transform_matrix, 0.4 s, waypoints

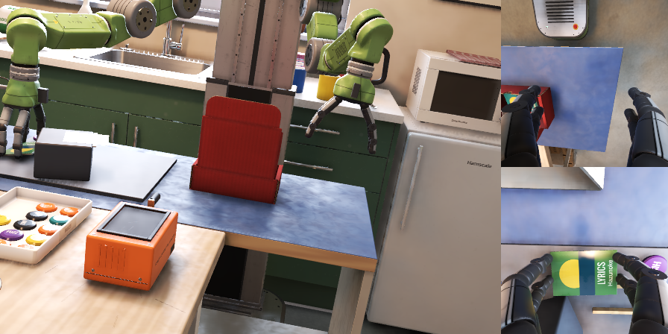R 529 -434 27, 0 -1 -100, -100 -6 0, 89, tips 19 -55 148, 18 50 147, -18 57 147, -18 -58 147. L 400 270 130, 7 -8 -99, 2 100 -8, 126, tips 18 74 147, 18 -74 147, -18 -74 147, -18 74 146. Base. Camera 1787 180 452, -95 -7 -29, -12 98 14
right matrix: 0.057 -0.998 0.004 0.529 -0.998 -0.057 -0.010 -0.434 0.010 -0.003 -1.000 0.027; gripper: 0.089; thumb: 0.019 -0.055 0.148; index: 0.018 0.050 0.147; middle: -0.018 0.057 0.147; ring: -0.018 -0.058 0.147
left matrix: -0.997 0.016 0.072 0.400 0.009 0.996 -0.085 0.270 -0.073 -0.084 -0.994 0.130; gripper: 0.126; thumb: 0.018 0.074 0.147; index: 0.018 -0.074 0.147; middle: -0.018 -0.074 0.147; ring: -0.018 0.074 0.146
base: 0.000 0.000 0.000

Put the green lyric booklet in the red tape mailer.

right matrix: 0.066 -0.998 0.007 0.529 -0.998 -0.066 -0.001 -0.432 0.001 -0.007 -1.000 0.037; gripper: 0.067; thumb: 0.018 -0.044 0.148; index: 0.018 0.030 0.147; middle: -0.018 0.029 0.146; ring: -0.018 -0.030 0.147
left matrix: -0.997 -0.001 0.071 0.400 -0.007 0.996 -0.084 0.270 -0.071 -0.085 -0.994 0.130
